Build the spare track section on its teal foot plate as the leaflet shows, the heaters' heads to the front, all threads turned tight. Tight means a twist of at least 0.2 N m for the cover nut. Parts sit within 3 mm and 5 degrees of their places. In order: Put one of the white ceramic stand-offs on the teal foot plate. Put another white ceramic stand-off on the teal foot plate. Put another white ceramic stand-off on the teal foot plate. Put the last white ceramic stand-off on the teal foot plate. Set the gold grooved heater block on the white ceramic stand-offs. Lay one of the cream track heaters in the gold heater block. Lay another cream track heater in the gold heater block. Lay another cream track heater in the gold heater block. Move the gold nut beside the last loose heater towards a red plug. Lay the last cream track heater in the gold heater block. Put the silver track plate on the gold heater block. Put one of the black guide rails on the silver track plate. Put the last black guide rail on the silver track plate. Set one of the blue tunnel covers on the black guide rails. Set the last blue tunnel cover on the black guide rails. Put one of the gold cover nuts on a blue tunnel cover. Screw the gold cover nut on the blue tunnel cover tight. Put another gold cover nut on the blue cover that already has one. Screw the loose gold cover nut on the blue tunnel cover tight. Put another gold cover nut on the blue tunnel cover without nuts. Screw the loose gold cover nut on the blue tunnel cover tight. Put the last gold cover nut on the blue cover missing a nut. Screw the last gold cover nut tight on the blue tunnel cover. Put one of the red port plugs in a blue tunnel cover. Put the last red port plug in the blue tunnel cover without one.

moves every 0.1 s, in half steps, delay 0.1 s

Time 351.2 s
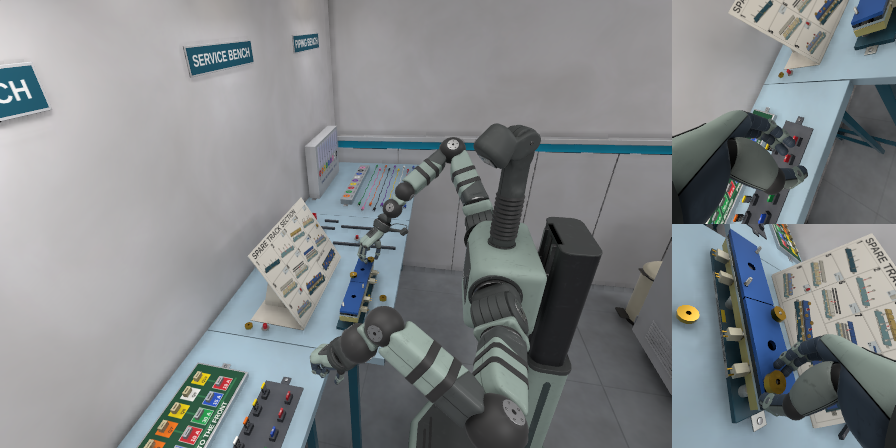C528 R522686526501600499418500443031t512518604i520561606m505561605r491534556e598601561 L487669389499600500575501434024t513479604i519443605m505443605r492466555e554638335

R502500501499388502500
R502500501499388502500
R504500500500388500500
R504500500500390500500
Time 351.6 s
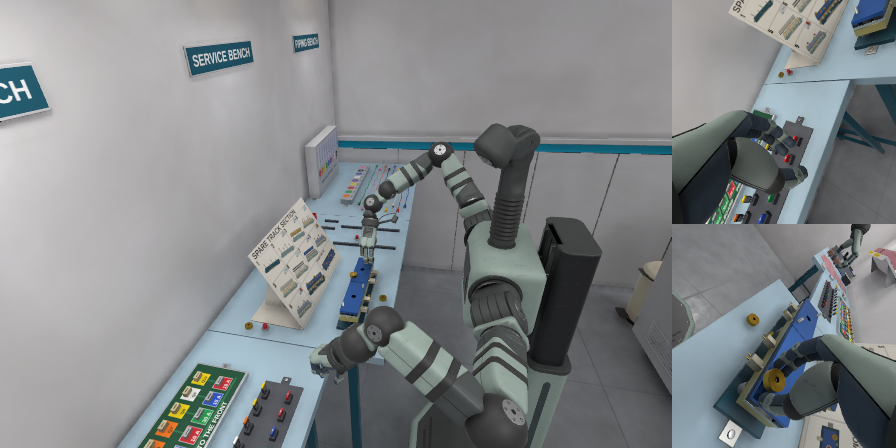C528 R522687526500600499477499403031t512518604i520561606m505561605r491534556e588603559 L486670389499600500575501434024t513479604i519443605m505443605r492466555e554638336

R503498499500396500500t500503500i500496499m500498500
R503498499501412498500t500505500i500493499m500495500
R504500500501434498500t500505500i500494500m500495500
R506500500500466500500t500505500i500498500m500495500
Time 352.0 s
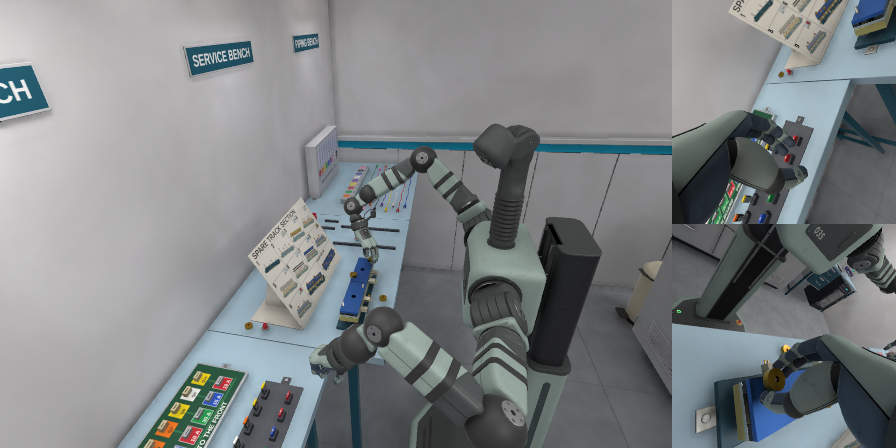C528 R522686526501600500552500414022t512521605i520556605m505557605r491534556e568601543 L486670388499600500575501434024t513479604i519443605m505443605r492466555e554638335

Rt500499500i500502500m500495500
Rt500499500m500495500
Rt501504499i500498499m500499499
R502500501500510500500t502513497i499493499m500496498r500500498
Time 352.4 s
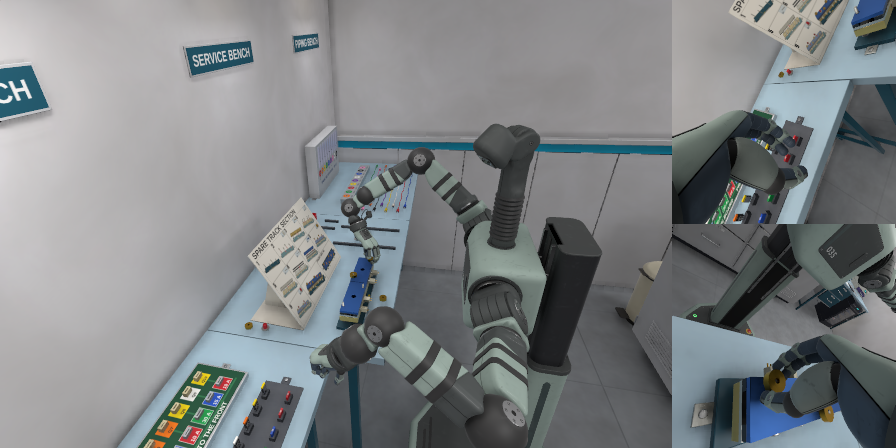C528 R522686526500600500555500417022t512521605i520557605m505554606r491534556e567601542 L486670388499600500575501434024t513479604i519443605m505443605r492466555e554638335

R501500503500534500500t502521494i499490498m500493496
R504500501500562500500t503522493i499490498m499490496r500500497
R504498501499588502500t502517495i499492498m499492497e571512572
R504498501499604502500t503515496i499493498m500493498r500500498
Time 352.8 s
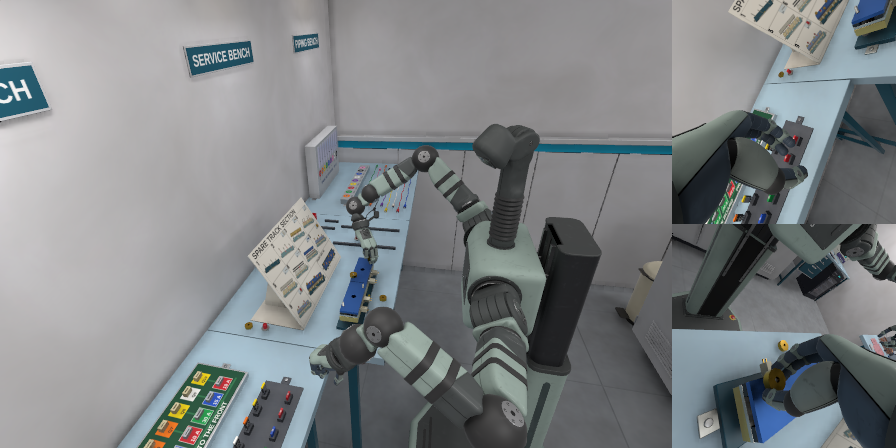C528 R522687526500600500525500403017t511524604i520554605m505553605r491534553e573602548 L486670388499600500575501434024t513479604i519443605m505443605r492466555e554638335

R504498501500610500500t503516495i499493498r500500498
R503500499500610500500m500493497r500500498
R503500499500610500500t504519494i499491497m499491496r500500498
R504500500500610500500t504521493i498491497m499491496r500501498e551496513
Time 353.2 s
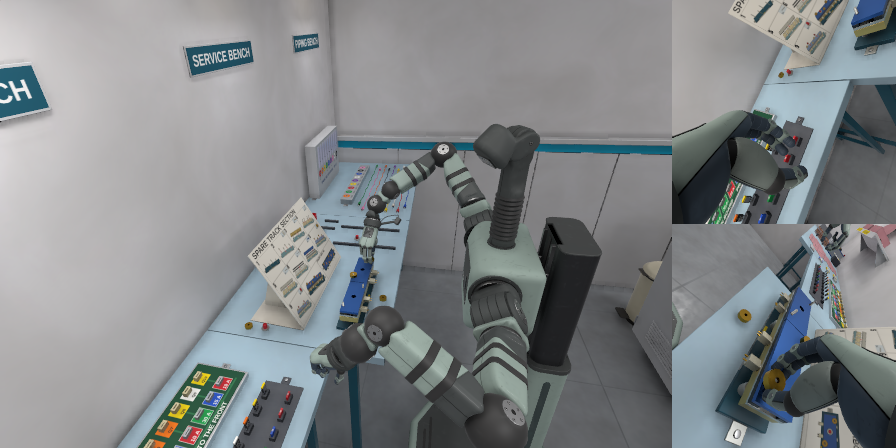C528 R522687526500600499437500423017t511523604i520554605m505553605r491534550e595603562 L487669389499600500575501434024t513479604i519443605m505443605r492466555e554638336

R503500497500610500500i498491497r500501498
R503500497500608500500t505521493r500501498
R503500499500602500500e468468465
R503500499500596500500e444484466
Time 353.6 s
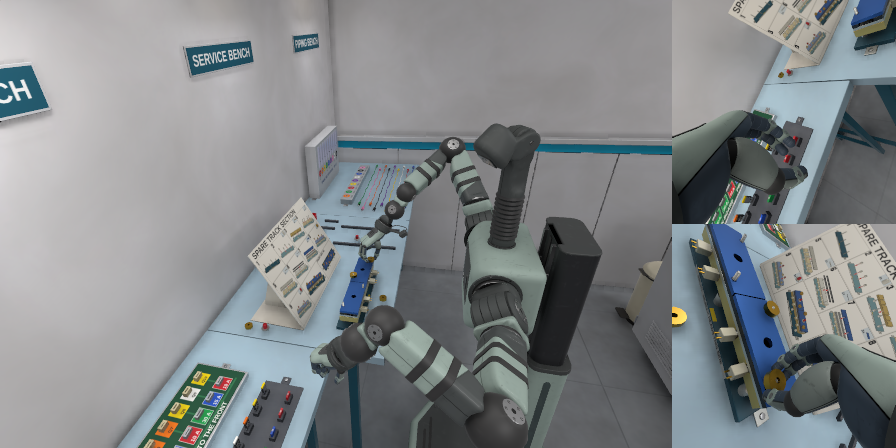C528 R522687526500600499400500492017t511524604i520554605m505553605r491535548e596598558 L486669389499600500575501434024t513479604i519443605m505443605r492466555e554638336

R501500498500590500500i499490497r500501499e425472438
R501498498503588499500
R501498496503592499500e412456375
R500500496502602501500
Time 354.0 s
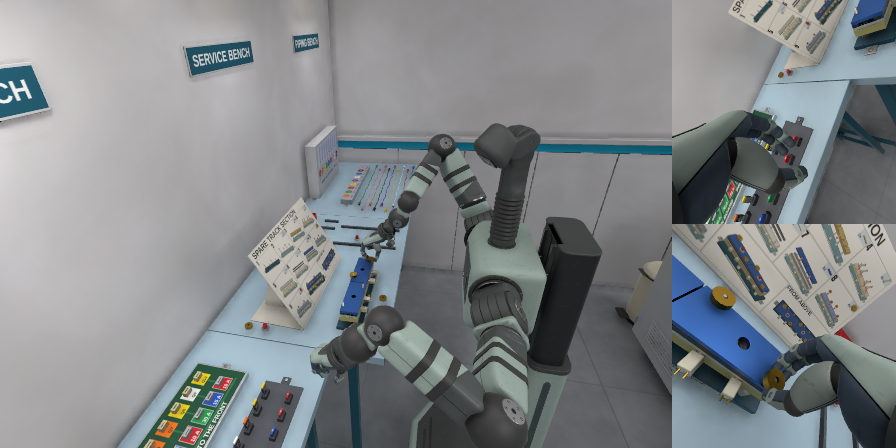C528 R522687527501600499413501550017t512524604i520554605m505553605r491536547e585592546 L486670389499600500575501434024t513479604i519443605m505443605r492466555e554638336

R499500497500610500500
R499500497500612500500
R498500499500612500500
R500500500501612498500e446530428
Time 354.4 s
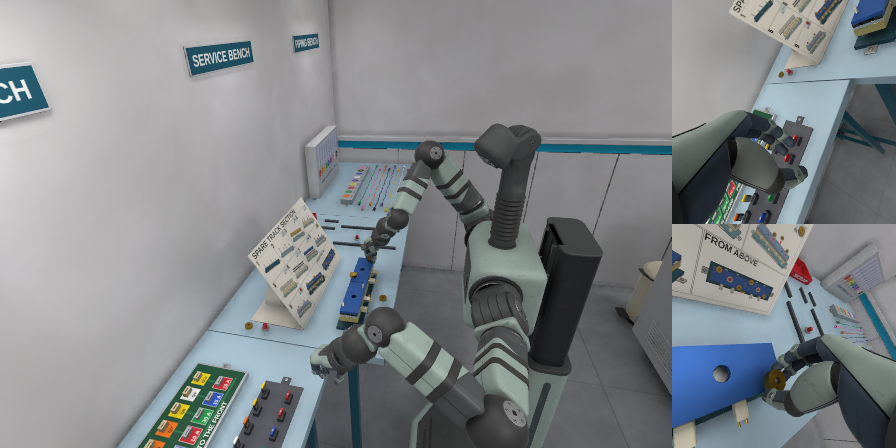C528 R522687527500600499487501599017t511523604i520554605m505553605r491536547e565591519 L487670388499600500575501434024t513479604i519443605m505443605r492466555e554638336

R500500500501604498500e456530430
R498500499500588500500e466528442
R498500499500564500500t503513496i499494498m500495498
R500498500500532500500t501502500i500499500m500499500
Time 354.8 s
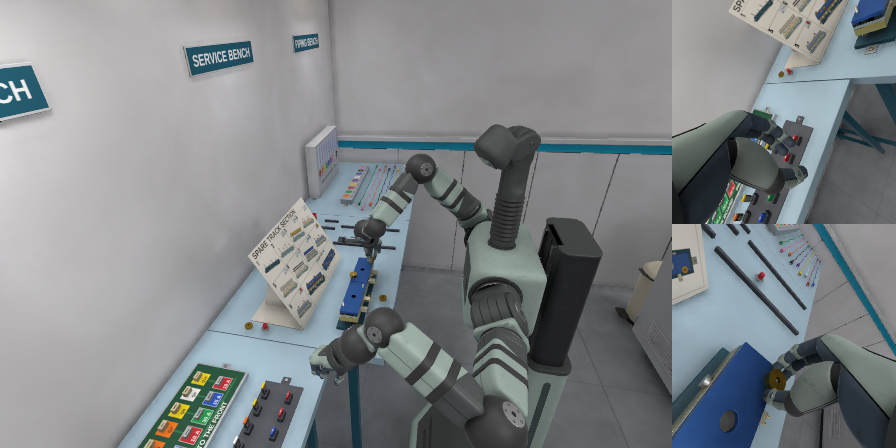C528 R522687527500600500546500589017t511524604i520554605m505553605r491536547e560596509 L486670388499600500575501434024t513479604i519443605m505443605r492466555e554638336

R500500500500500500500t500499500i500501500m500500499
R500500500500464500500m500500499
R500500500498432499500t501500500i500501500m500501500
R502500501498408499500t501499500i500501500
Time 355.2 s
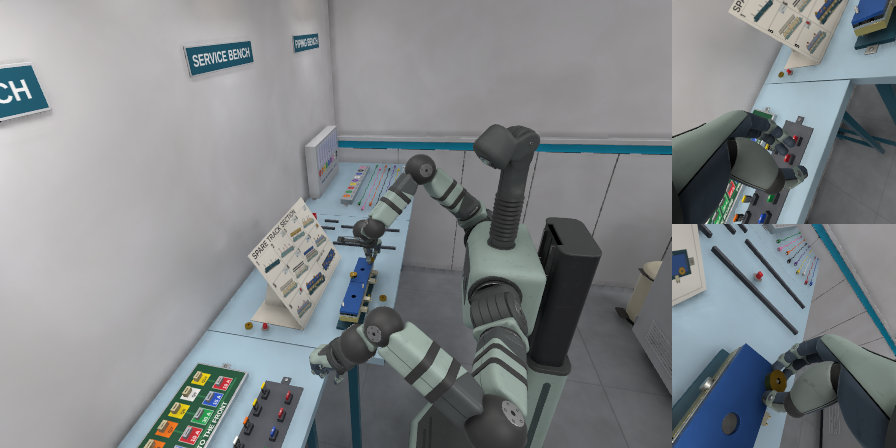C528 R522687527500600500537500593021t511522605i520555605m505555605r491536547e559596508 L486670388499600500575501434024t513479604i519443605m505443605r492466555e554638336

R502500501500394500500t500496500i500504500m500503500
R502500501500390500500t501496500i500505500m500506500r500499503
R502498501500390500500i500504500r500499504
R502498501497390501500t501499500i500501500m501503500r500499504e558482590
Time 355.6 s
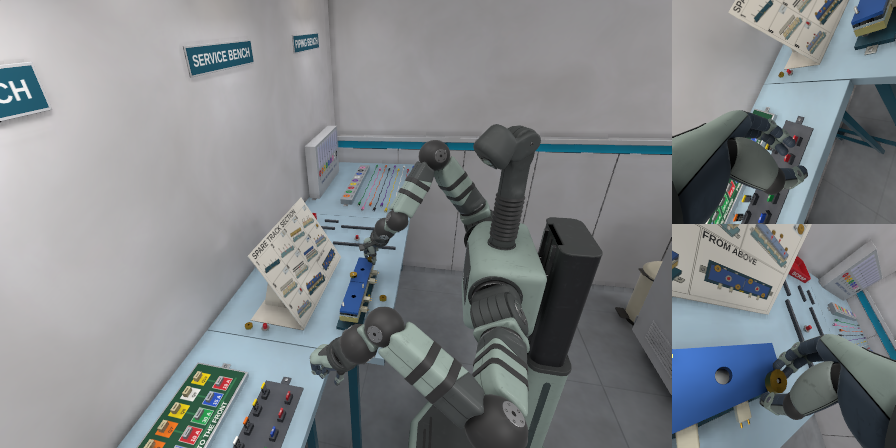C528 R522687526501600500459500591029t511518605i520560605m505559605r491535548e570587513 L486670388499600500575501434024t513479604i519443605m505443605r492466555e554638336

R502500501497394501500r500499505
R501500503499400502500r500499504
R501498503502406501500r500499503
R501498503502408501500r500500502e571556625
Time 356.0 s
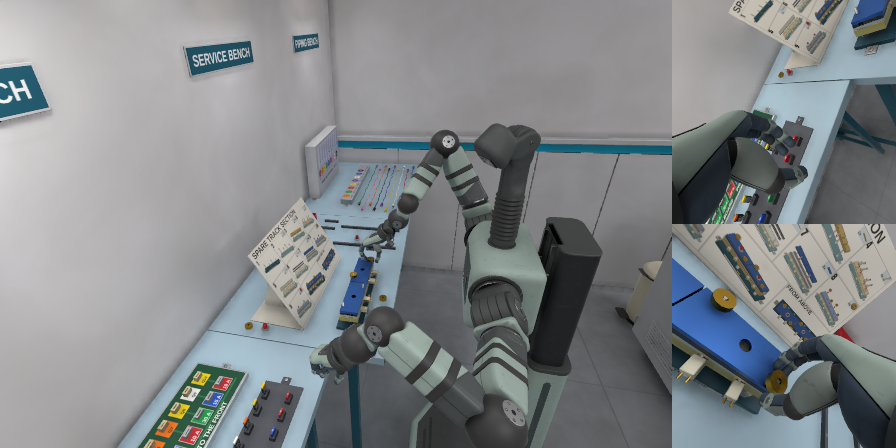C528 R522687526500600499407501536030t512518605i520560605m506561605r491534554e584586536 L486670389499600500575501434024t513479604i519443605m505443605r492466555e554638336

R501498503500406500500
R504500501500402500500
R502500501499396502500
R502500501499390502500
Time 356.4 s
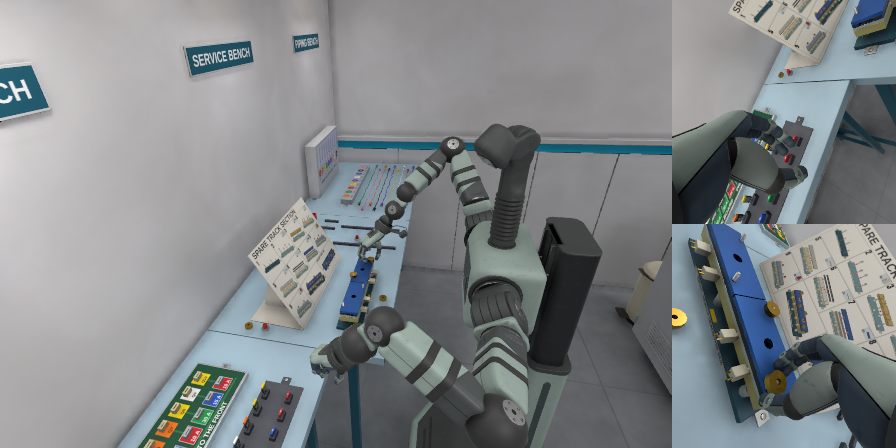C528 R522687526501600499406500465030t512518605i520560605m506561605r491534555e597599559 L487670389499600500575501434024t513479604i519443605m505443605r492466555e554638336

R501500503502388501500
R502500501502388501500
R503498499500388500500
R503498499500388500500
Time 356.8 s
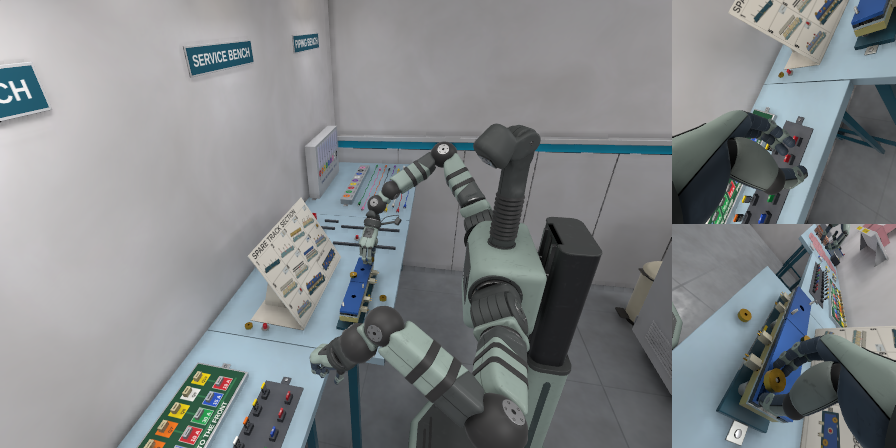C528 R522687526500600500463500407030t512518605i520560605m506561605r491534556e591603561 L486670389499600500575501434024t513479604i519443605m505443605r492466555e554638336

R503500499500390500500
R505500498498400499500t501504500i500497500m500497500
R504498500498418499500t501506500i500495500m500495500
R504498500500444500500i500495500m500495500
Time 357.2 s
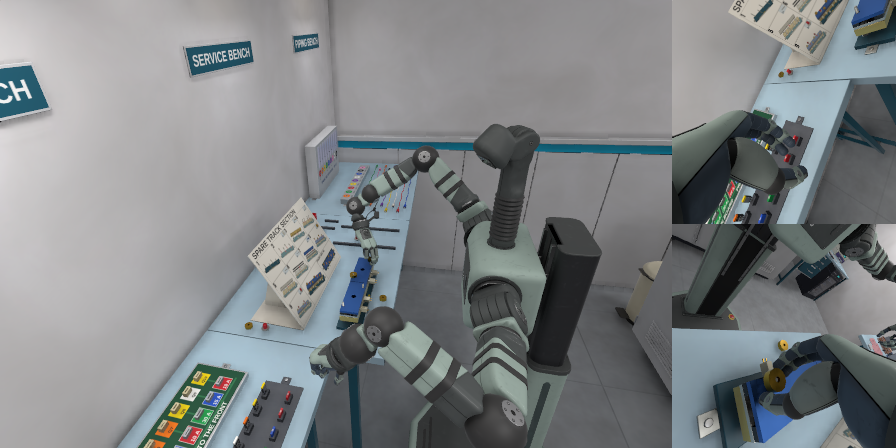C528 R522687526500600499540499408027t512520605i520559605m506560605r491534556e573602549 L486670388499600500575501434024t513479604i519443605m505443605r492466555e554638335

R504500500500476500500t500505500i500495500m500495500
R504500501t500499500i500499500m500495500
R505500504500500500500i500501500m500495500
Rt500502500i500498500m500499500
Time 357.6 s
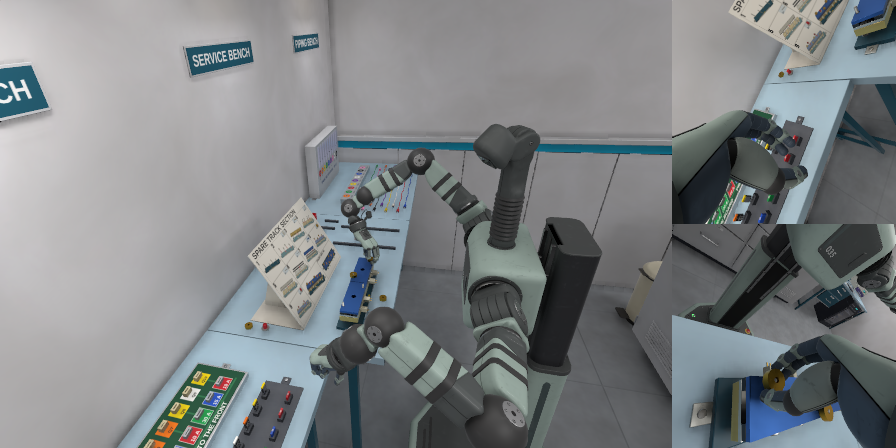C528 R522687526500600499555499417021t513521605i520556606m506553606r491534556e567602543 L486670388499600500575501434024t513479604i519443605m505443605r492466555e554638335

Rt501510498i499494499m500497498r500500499
R501500503500516500500t501518495i499490498m499493497r500500497
R501500503500542500500i499492497
R504500501500570500500i498491497m500492497r500500498
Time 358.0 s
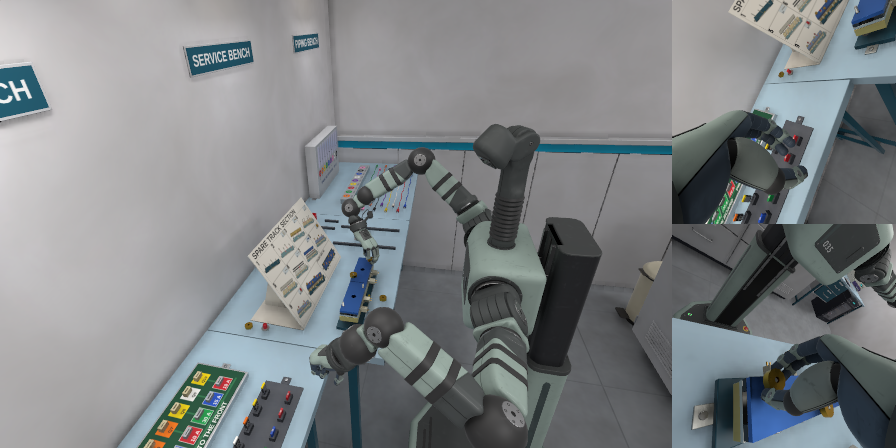C528 R522687526501600500548499412017t512524604i521554606m505553605r491534554e568602544 L486670388499600500575501434024t513479604i519443605m505443605r492466555e554638335

R504498501500594500500i498491497r500500498e577510574
R504498501500608500500t504516495r500500498
R504500501500610500500t504517495i498490497m499492497r500500498
R504498500500610500500t505519494i498489497m499491496r500500498
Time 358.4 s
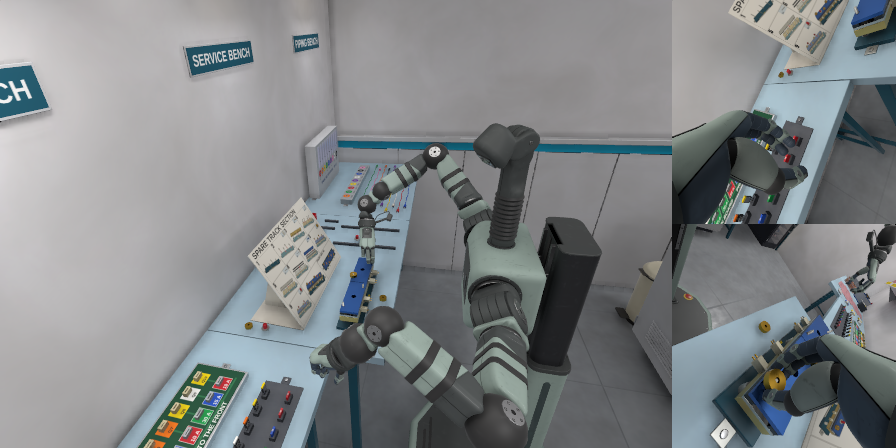C528 R522687526500600499478499403017t511524604i520554605m506553605r491534551e584603558 L486670389499600500575501434024t513479604i519443605m505443605r492466555e554638335

R503498499500610500500t505522493m499490496r500501498
R503500499502610501500t505522492i498488496r500501498
R503500499502610501500r500501498
R503500499500606500500e487466467
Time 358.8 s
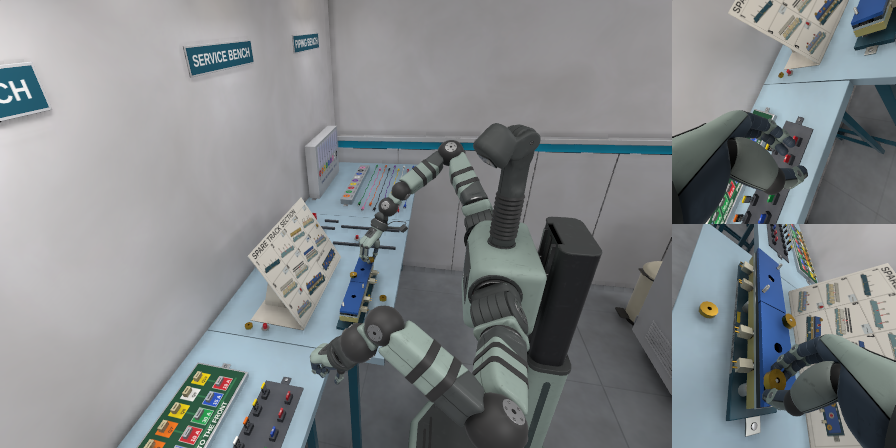C528 R522687526500600499408500461016t511524604i520554605m505552605r491535548e598601561 L487669389499600500575501434024t513479604i519443605m505443605r492466555e554638335

R503500497500600500500e463478469
R503500499500594500500e438482460
R503498499500590500500e420464423
R501498496501588498500
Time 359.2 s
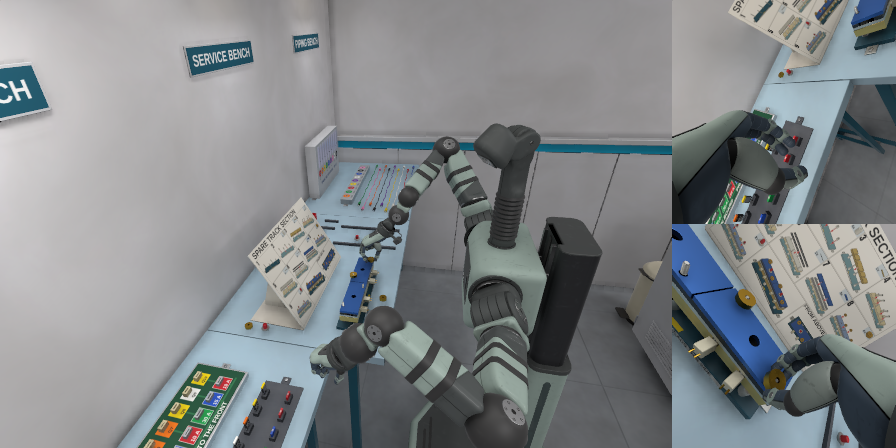C528 R522687527500600498403500523016t511524604i520554606m505552605r491535548e592597556 L486670389499600500575501434024t513479604i519443605m505443605r492466555e554638336

R501500496501594498500
R501500498500604500500
R501500498502610501500
R501500498500612500500
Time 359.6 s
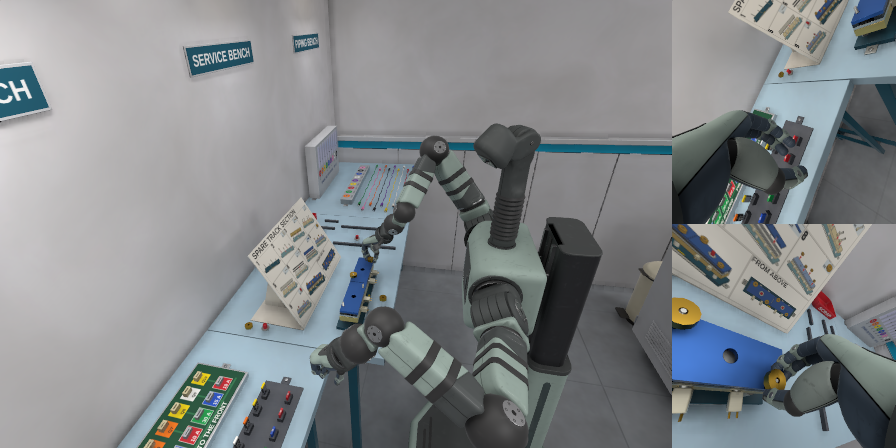C528 R522687527500600500453500588016t511524604i520554605m505552605r491535548e571589525 L486670388499600500575501434024t513479604i519443605m505443605r492466555e554638336

R500500500500614500500
R500500500500612500500e447532431
R501500498500600500500t507522492m500491496r500501499e459528433
R498500499498582499500t507521493i498489496
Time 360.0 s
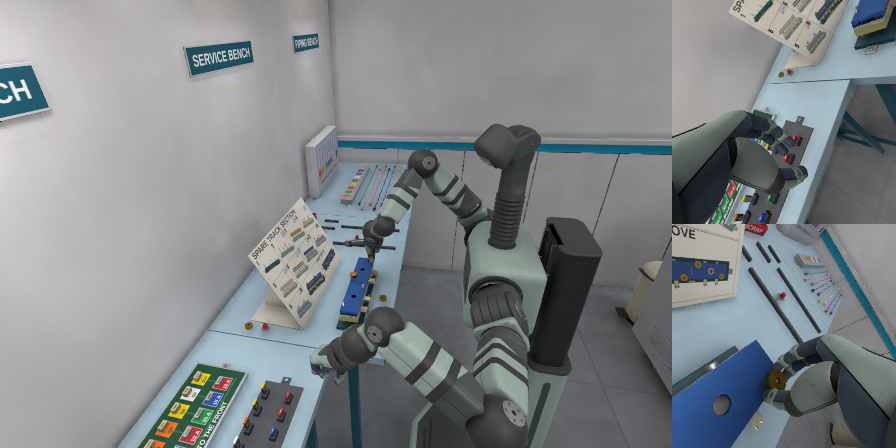C528 R522687527500600501531499595016t511524604i520554605m505552605r491536547e560595511 L486670388499600500575501434024t513479604i519443605m505443605r492466555e554638336

R498500499498554499500t503510497i499494498m500496498
R500498500498524499500t499500500i500499500m500499500r500499501
R500498500498488499500t499499500i501500500m500501500e506494489
R500500500498454499500t500499500i500501500
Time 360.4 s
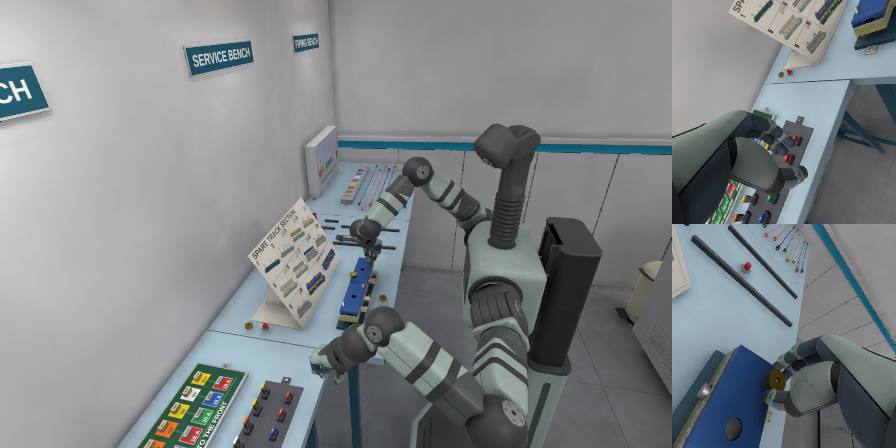C528 R522687527500600500550500587019t510522605i520555606m504553605r491535547e558597509 L486670389499600500575501434024t513479604i519443605m505443605r492466555e554638336

R500500500500426500500
R500500500499404502500t500499500i499501500m500501500
R502500501497392501500t500495500i499504500m500505500r500500501
R502500501498388499500t501495500i500506499m501507499r500499504
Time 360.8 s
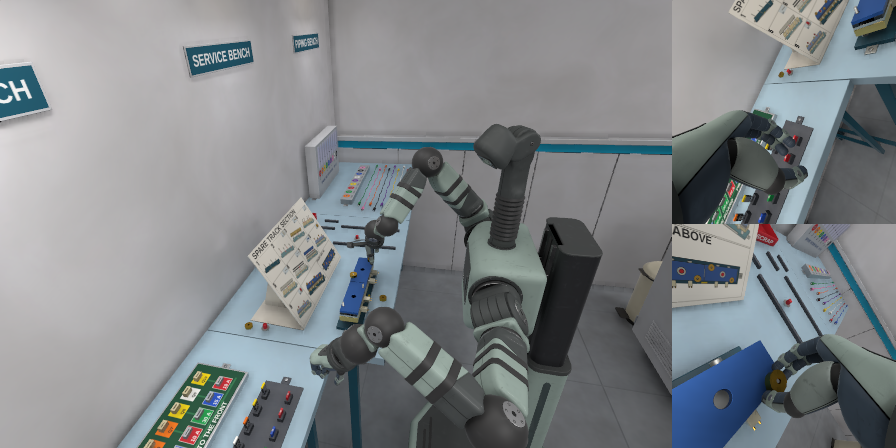C528 R522687526500600500484500599024t510520604i520558606m504557606r491535548e568589512 L486670388499600500575501434024t513479604i519443605m505443605r492466555e554638336

R502500501500390500500t502497500i500504499m501506499r500499505
R502498501499390502500i500501500m501502500r500499505e559488599
R501498503499396502500r500500504
R500500504500404500500
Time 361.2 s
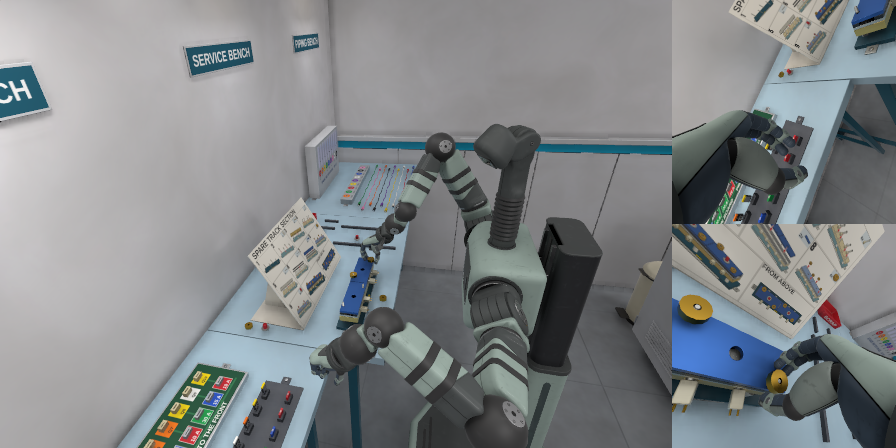C528 R522687526500600499422501563031t512517604i520561605m505561605r491534553e577585525 L486670388499600500575501434024t513479604i519443605m505443605r492466555e554638336

R501500503500408500500
R502498501500410500500
R502498501502408501500t500501500
R502500501500402500500
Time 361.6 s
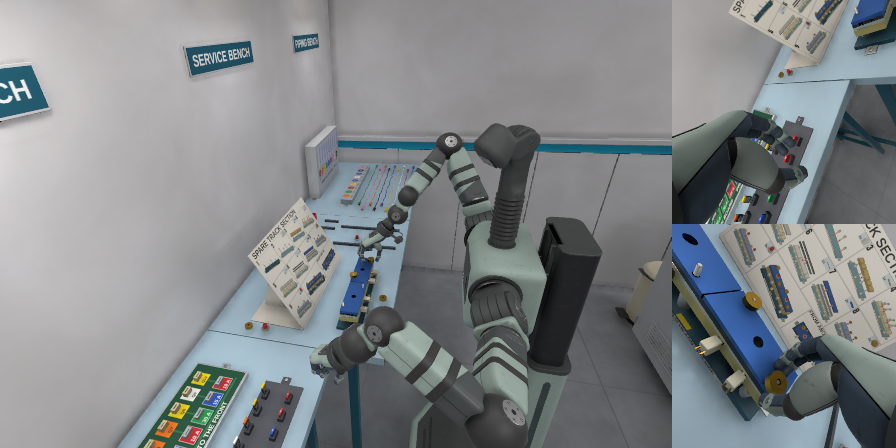C528 R522687526501600499400501499031t512517604i520561605m505561605r491534555e592593551 L486670389499600500575501434024t513479604i519443605m505443605r492466555e554638335

R501500503500394500500e522556555
R503500503499388502500
R502498501499388502500
R502498501502390501500
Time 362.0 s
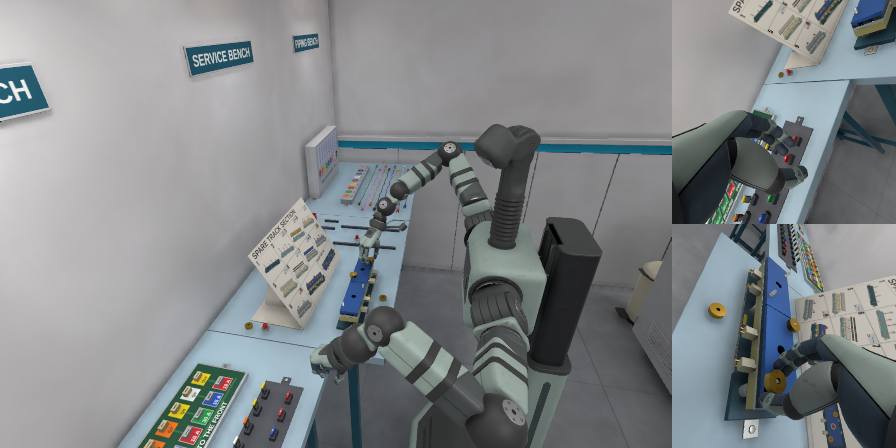C528 R522687526500600499439499421030t512518604i520561605m505561605r491534555e595604563 L486669389499600500575501434024t513479604i519443605m505443605r492466555e554638336

R503500499502388501500
R503500497500388500500
R504500500498390499500i500499500m500499500
R504498500498404499500t500504500i500495500m500496500
